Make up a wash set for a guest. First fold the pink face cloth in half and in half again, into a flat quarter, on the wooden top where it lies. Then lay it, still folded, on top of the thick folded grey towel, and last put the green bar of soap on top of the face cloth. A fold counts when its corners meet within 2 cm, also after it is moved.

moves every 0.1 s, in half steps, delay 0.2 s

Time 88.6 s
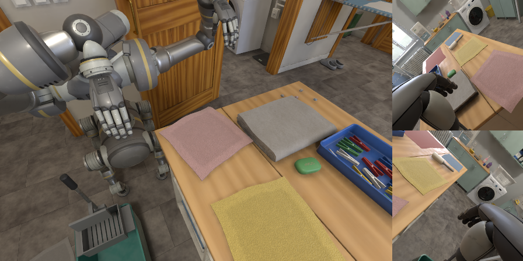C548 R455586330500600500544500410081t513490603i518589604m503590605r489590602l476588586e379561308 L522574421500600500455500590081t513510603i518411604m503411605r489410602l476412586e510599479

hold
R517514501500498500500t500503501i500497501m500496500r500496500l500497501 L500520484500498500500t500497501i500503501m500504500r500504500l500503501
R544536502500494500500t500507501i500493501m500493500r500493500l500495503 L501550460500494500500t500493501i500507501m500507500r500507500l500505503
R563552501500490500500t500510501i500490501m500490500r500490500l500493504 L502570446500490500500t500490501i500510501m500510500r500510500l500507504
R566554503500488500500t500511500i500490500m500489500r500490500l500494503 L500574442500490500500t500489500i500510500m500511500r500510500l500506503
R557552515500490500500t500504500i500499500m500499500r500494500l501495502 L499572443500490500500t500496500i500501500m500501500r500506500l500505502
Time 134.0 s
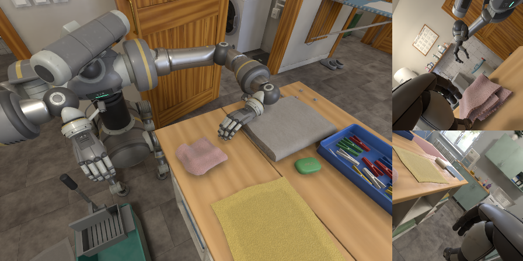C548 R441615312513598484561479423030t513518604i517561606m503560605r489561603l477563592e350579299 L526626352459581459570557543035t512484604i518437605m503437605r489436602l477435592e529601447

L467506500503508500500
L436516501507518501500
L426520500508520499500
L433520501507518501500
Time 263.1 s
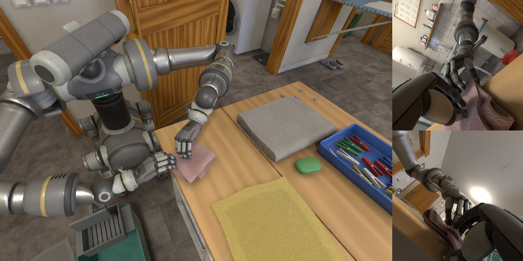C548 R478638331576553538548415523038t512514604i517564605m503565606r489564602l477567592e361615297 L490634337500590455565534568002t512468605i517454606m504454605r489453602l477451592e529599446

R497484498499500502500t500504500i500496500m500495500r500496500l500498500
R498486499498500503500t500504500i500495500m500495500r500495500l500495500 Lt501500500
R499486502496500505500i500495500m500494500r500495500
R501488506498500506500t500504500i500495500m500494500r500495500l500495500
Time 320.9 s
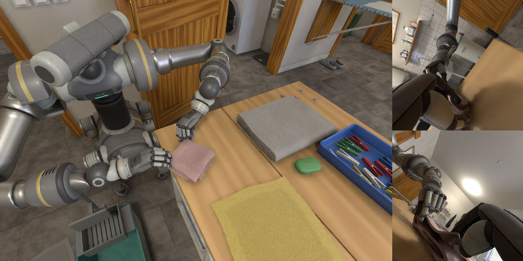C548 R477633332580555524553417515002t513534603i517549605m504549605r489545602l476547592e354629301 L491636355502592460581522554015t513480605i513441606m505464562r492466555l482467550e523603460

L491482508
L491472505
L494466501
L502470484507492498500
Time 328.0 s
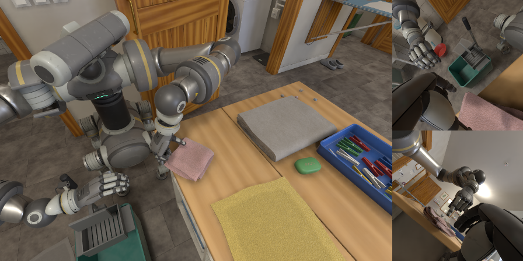C548 R443637312573560533555420525044t512511604i518567605m503567605r489568602l477570592e331598302 L481623332538591514582460541055t513507604i513415605m505464562r492466555l482467550e525576399

Lt500503499i504497499m498453537r497467545l497480538
Lm499456523r497446533l493450531
Lm500469507r499459513l492447512
Lm500485500r501479500l497466497
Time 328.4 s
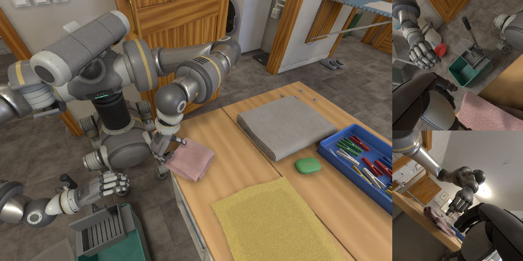C548 R443637312573560533555420525044t512511604i518567605m503567605r489568602l477570592e331598302 L481623332538591514582460541073t513510604i517415605m503433604r489447598l481459583e525576399

Lr501489498l500487495
Ll501496498
hold
R493500502500502500500i500501500m500501500r500501500 L497504498502502497500
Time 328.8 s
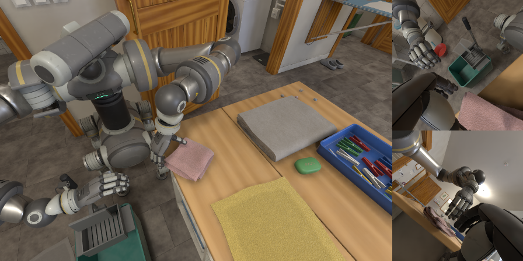C548 R443637312573560533555420525044t512511604i518567605m503567605r489568602l477570592e331598302 L481623332538591514582460541081t513510603i517415605m503411606r490413603l476413586e525576399

R474500507500508500500 L491516493509506489500
R454498510500516500500 L483528486514510483500t500499501i500498500m500502500r500502500l500501501
R447496509500518500500 L481538485514512478500
R449496510498518499500 L486544492510512477500
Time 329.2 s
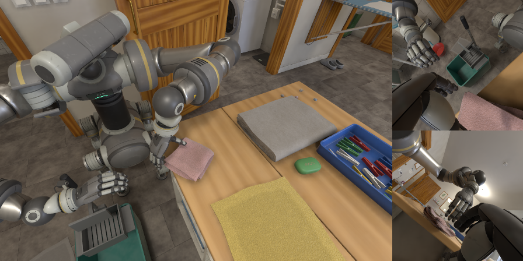C548 R440637312574560530556420522044t512511604i518568605m503568605r489568602l477570592e323599305 L480626331543589517581454536081t513510603i517415605m503410606r490410602l476412586e523575393

R450496512498518499500 L491548495509512479500
R456496511500516500500 L494548498508510481500t500498501i500501501m500502500r500502500
R475498506 L500544503505508484500t500496501i500503501m500501500l500501501
L505538507503506490500t500500501i500501500m500499500r500501500l500499500e498518486
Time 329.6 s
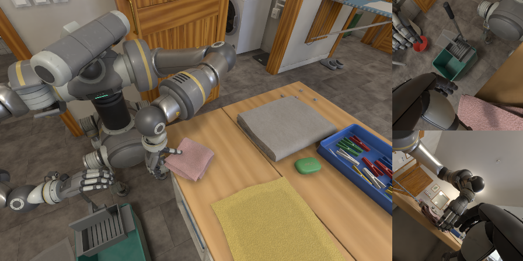C548 R429636314578560519558420515045t512511604i518568605m503568605r489569602l477570592e309601314 L477635330559579520575438525081t513509603i517413605m503412606r490412602l476413586e518575383

Re501496498 L505528504t500499500m500501500l500501501e502516494
L503520500t500501500i500498499e501512496
L500512500t500499500
R500502500 L500510500
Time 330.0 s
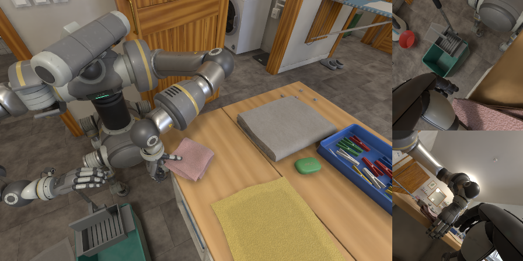C548 R427636315578560517559420513045t512511604i518568605m503568605r489569602l477570592e308601315 L478642330564574519571433521080t513507604i517417606m503413606r490414602l476414587e518578381

hold
hold
hold
hold
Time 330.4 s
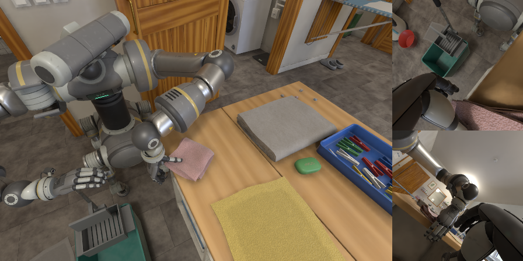C548 R427636315578560517559420513045t512511604i518568605m503568605r489569602l477570592e308601315 L478644330564574519571433521079t513508604i517418606m503414606r490414602l476416588e518578381

L497500498t500500501
L491500495t500499500
L485500493
L483500492t500498500
L482500491e496514486
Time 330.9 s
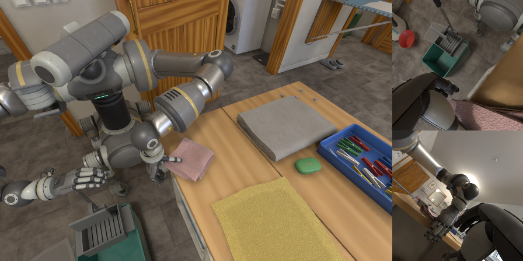C548 R427636315578560517559420513045t512511604i518568605m503568605r489569602l477570592e308601315 L477644330564574519571433521079t513508604i517418606m503414606r490414602l476416588e517578379

L483500492e501528488
L491502495e502524491
hold
L500500500498500499500
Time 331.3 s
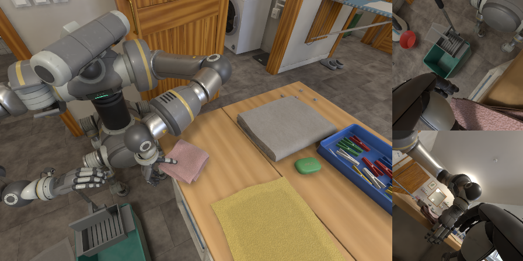C548 R427636315578560517559420513045t512511604i518568605m503568605r489569602l477570592e308601315 L473644328564574519571433521079t513507604i517418606m503414606r490414602l476416588e516582376

Lt499498501
L500500500
Lt500496501m500501500r500502500l500501501
L502500501501502498500i501500499m500503500r500503500e501508498
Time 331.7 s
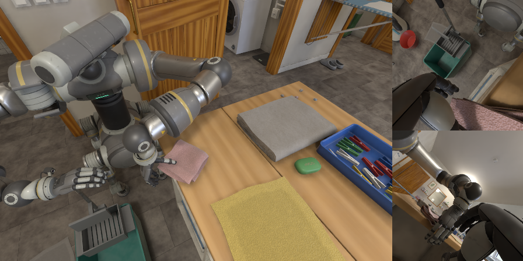C548 R427636315578560517559420514045t512511604i518568605m503568605r489569602l477570592e308601315 L473644328564574519571433521079t513507604i517418606m503414606r490414602l476416588e516582376

L503498502502506497500t500494501i500497499m500501500r500504500l500502501e501512498
L503498502502506494500t500498500i500495499r500501500l501500500e499516494
L503498502502506494500t500496500i500498499m500503500r500503500l500502501
L503500502502506494500t500496500i500503499m500504500r500505500l500503501e501516496
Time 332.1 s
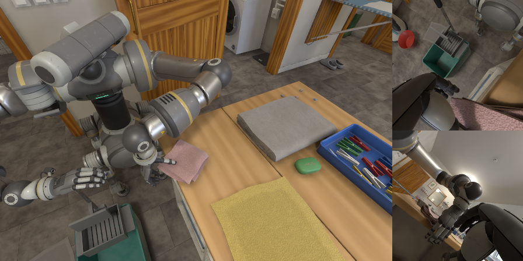C548 R427636315578560517559420513045t512511604i518568605m503568605r489569602l477570592e308601315 L474643328566573518570431519074t513504605i517419607m503416605r490417602l476417589e516584376

L503498502502506494500t500495500i500508500m500504500l500504502e502522497
L502498504501506496500t499495500i500503500m500505500r500505500e502524497
L503498502499506494500t500495500i500503500m500505500r500505500l500503501e502524497
L503498502501506493500t500495500i500503500m500505500r500505500l500504501e501536493
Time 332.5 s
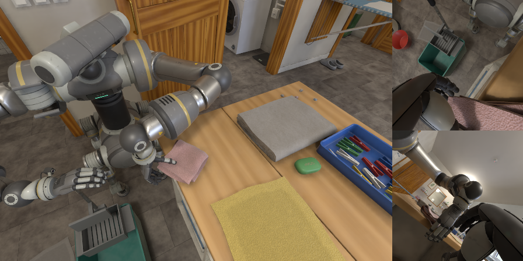C548 R427636315578560517559420513045t512511604i518568605m503568605r489569602l477570592e308601315 L475643329570569516568428515067t513501605i517422606m503420605r490422602l477420590e517588375

L503498502502504494500t500495500i500504500m500505500r500505500e501542493
L503498502502504494500t500495500m500505500r500504500l500505501
L505498504502504494500t500495500i500504500m500505500r500504500l500505501e498512499
L503498502t500495500i500502500m500505500r500504500l500505500
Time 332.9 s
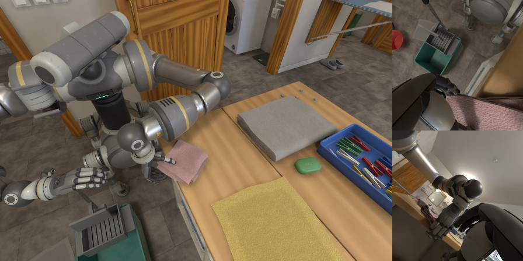C548 R427636315578560517559420513045t512511604i518568605m503568605r489569602l477570592e308601315 L475642329574566514565425512057t513496604i517426606m503426605r490428602l477425591e517595374

Lt500495500i500503500m500505500r500505500l500505500
L503500500500502497500t500495500i500503500m500505500l500504500
L504498501499504494500t500495500i501504500m500505500r500504500l500504500
L503498502t500495500i501506500m500505500r500504500l500504500
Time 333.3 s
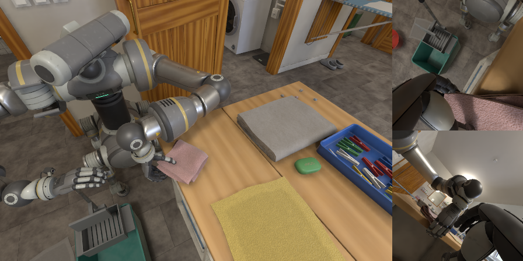C548 R427636315578560517559420513045t512511604i518568605m503568605r489569602l477570592e308601315 L476642330575564513564423510048t513492604i517429606m503433606r490433602l477432592e517595374

Lt500495500m500505500r500505500l500504500
L503498500501500498500i500505500m500504500l500504500
L504496501501502496500t500494500i500506500m500504500r500504500l500504500
L503494502i500507500m500504500r500504500l500504500
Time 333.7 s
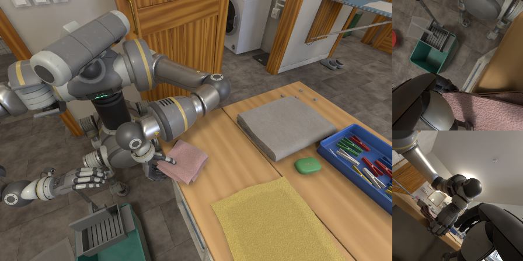C548 R427636315578560517559420513045t512511604i518568605m503568605r489569602l477570592e308601315 L477642330577563512562422509038t513488605i518435606m503439606r490439602l477437592e517595374

L502492501500502500500t500494500i500507500m500505500r500505500l500504500
L503492500t500495500i500506500l500504500e500484503
L503492500t500494500i500505500m500504500r500504500l500504500e500478503
L503492500t500494500e500478503
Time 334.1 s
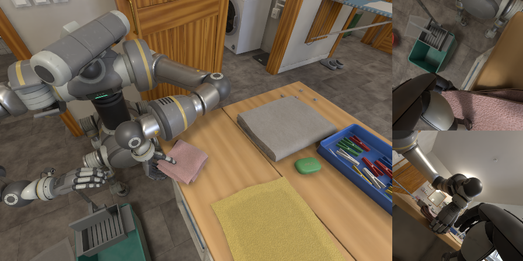C548 R427636315578560517559420513045t512511604i518568605m503568605r489569602l477570592e308601315 L477640330578561511561421508027t512483605i518443606m503444606r490444602l476442592e517593375

L503494500t500494500e499484502
Lt500496499i500504499m500502499r499503500l501503500e500490503
Lt500492498i499508498m500504499r499506500l501506500
L502500501t500494498i499507498m500503499r500508500l500508500
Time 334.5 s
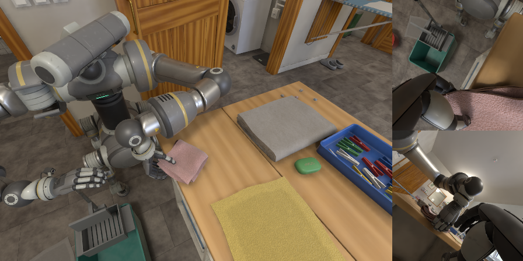C548 R427636315578560517559420513045t512511604i518568605m503568605r489569602l477570592e308601315 L478639330578561511561421508019t513477605i518446606m503447606r490447602l476445592e517589375

Lt500494498
Lt501493498i500507498m500502499
hold
hold
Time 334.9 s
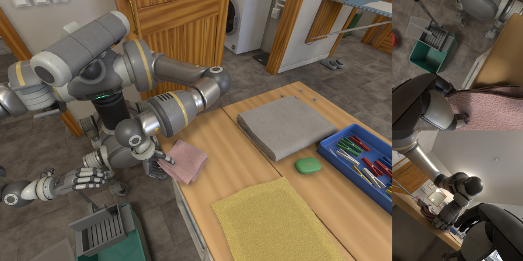C548 R427636315578560517559420513045t512511604i518568605m503568605r489569602l477570592e308601315 L478638330578562511561421508014t513475604i517448606m503449605r490454602l476453592e517589375

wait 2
L502498501m500502500
L504480501500502503500
L509460502498502509500
L513450503497502513500i500505499
L516446502499502514500r500501500
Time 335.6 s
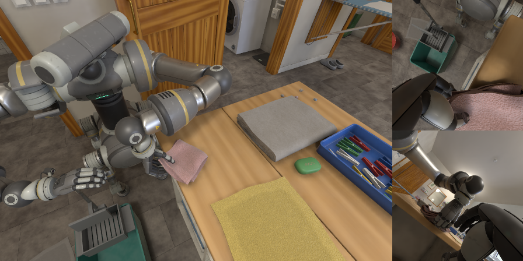C548 R427636315578560517559420513045t512511604i518568605m503568605r489569602l477570592e308601315 L479634330576564510564423508012t513475604i518451605m503450605r490455602l476454592e518587377

L526440503498498519500t500495499e518464545
L538432507497496523500t500494499l500501500e522470553
L548428510497494526500r500502500
L553430511497492526500m500502500
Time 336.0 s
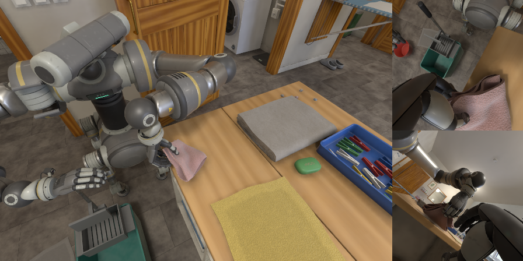C548 R427636315578560517559420513045t512511604i518568605m503568605r489569602l477570592e308601315 L484621331566575509574433510012t513475604i518451605m503450605r489455603l476454592e522581386

L557432515496490525500
L564432519494488523500
L568438523496484522500t500493499m500502499l501501500
L570446527496482518500i500505499
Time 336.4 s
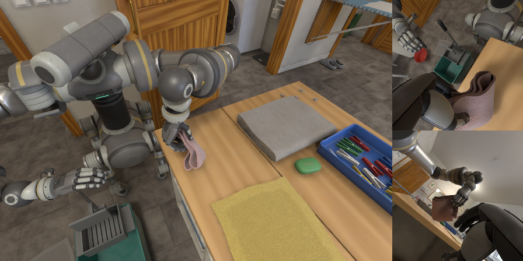C548 R427636315578560517559420513045t512511604i518568605m503568605r489569602l477570592e308601315 L496606335550586510584449518012t513475604i518451605m503451605r489456603l476455592e526579399

L571454533496480515500r500502499
L574460538496478512500t501493498m500503499l500501500
L576464542497478510500i499506498
L572468538497480510500r500502500l500501500
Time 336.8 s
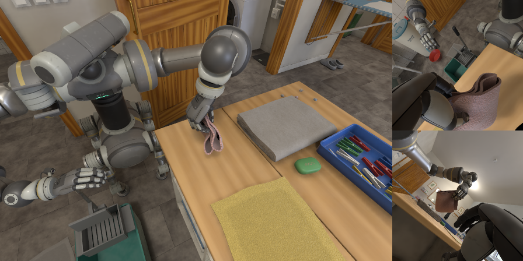C548 R427636315578560517559420513045t512511604i518568605m503568605r489569602l477570592e308601315 L511596342537592513586461532011t512474605i518451606m503450605r489457602l477456592e528578410

L543480523498486506500m500503499e502494527
L514494508e499490514
Le499496504
hold
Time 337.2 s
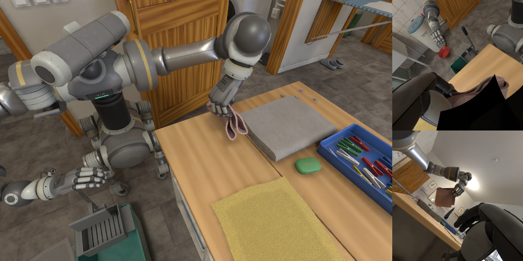C548 R427636315578560517559420513045t512511604i518568605m503568605r489569602l477570592e308601315 L521592348531594515584466542011t512474604i518451606m503451606r489458603l477457592e529578417

hold
hold
hold
hold
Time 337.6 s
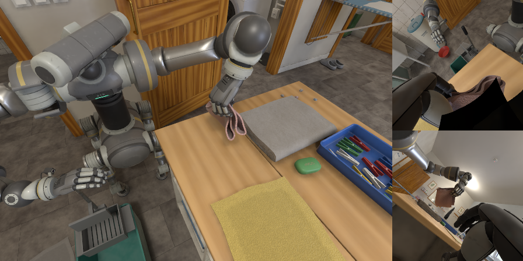C548 R427636315578560517559420514045t512511604i518568605m503568605r489569602l477570592e308601315 L521592348531594515584465542011t512474604i518451606m503451606r489458603l477457592e529578417

hold
hold
hold
hold
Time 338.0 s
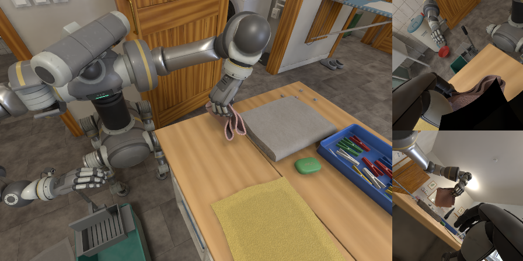C548 R427636315578560517559420513045t512511604i518568605m503568605r489569602l477570592e308601315 L521592348531594515584465542011t512474604i518451606m503451606r489458603l477457592e529578417

hold
hold
hold
hold
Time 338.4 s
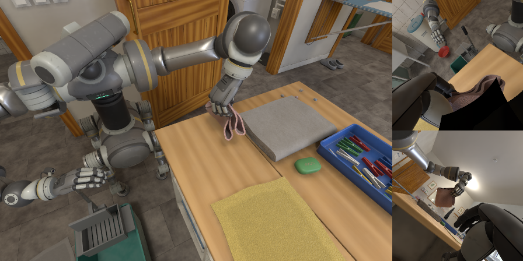C548 R427636315578560517559420513045t512511604i518568605m503568605r489569602l477570592e308601315 L521592348531594515584465542011t512474604i518451606m503451606r489458603l477457592e529578417

hold
hold
hold
hold
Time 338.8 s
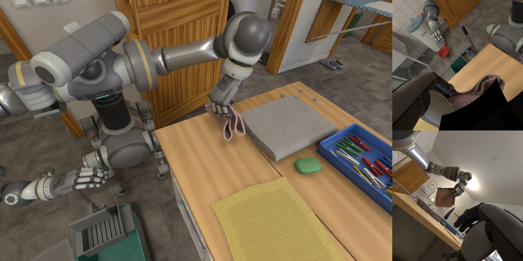C548 R427636315578560517559420513045t512511604i518568605m503568605r489569602l477570592e308601315 L521592348531594515584465542011t512474604i518451606m503451606r489458603l477457592e529578417

hold
hold
hold
hold
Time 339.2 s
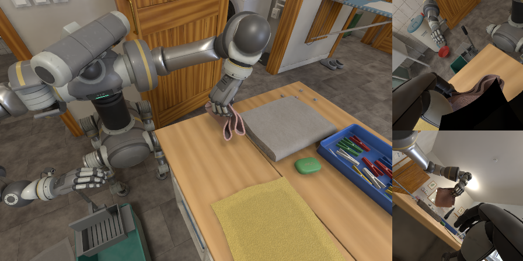C548 R427636315578560517559420513045t512511604i518568605m503568605r489569602l477570592e308601315 L521592348531594515584465542011t512474604i518451606m503451606r489458603l477457592e529578417

hold
hold
hold
hold
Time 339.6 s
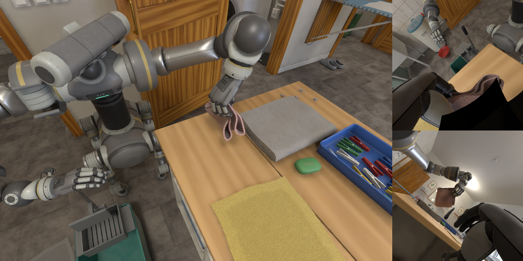C548 R427636315578560517559420513045t512511604i518568605m503568605r489569602l477570592e308601315 L521592348531594515584465542011t512474604i518451606m503451606r489458603l477457592e529578417

hold
hold
hold
hold
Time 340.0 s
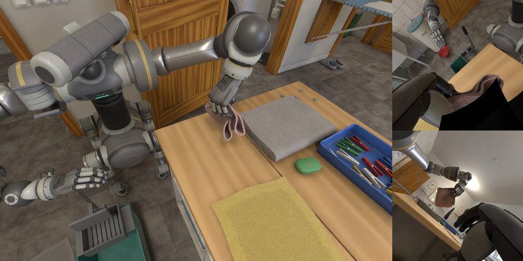C548 R427636315578560517559420513045t512511604i518568605m503568605r489569602l477570592e308601315 L521592348531594515584465542011t512474604i518451606m503451606r489458603l477457592e529578417

hold
hold
hold
hold
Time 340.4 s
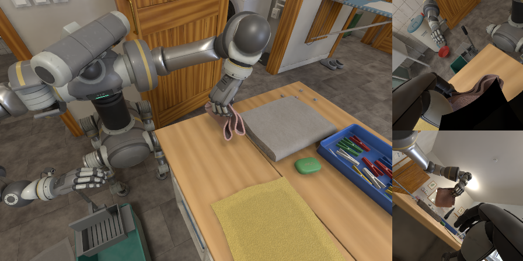C548 R427636315578560517559420513045t512511604i518568605m503568605r489569602l477570592e308601315 L521592348531594515584465542011t512474604i518451606m503451606r489458603l477457592e529578417

L536498518500488500500
L574498538501476498500
L591498549501472498500e501504541
L590496548501470498500e500502536
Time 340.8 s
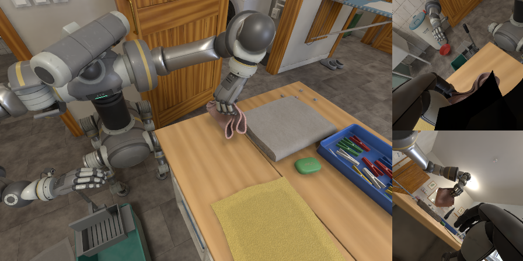C548 R427636315578560517559420513045t512511604i518568605m503568605r489569602l477570592e308601315 L529591352530594518580465549011t511474604i518451606m503451606r489458603l477457592e529579420

L588494546501470498500t502492498i500506498e498504532
L588498546501472498500e497498526
L588498546501472498500e497494520
L585496547502472497500
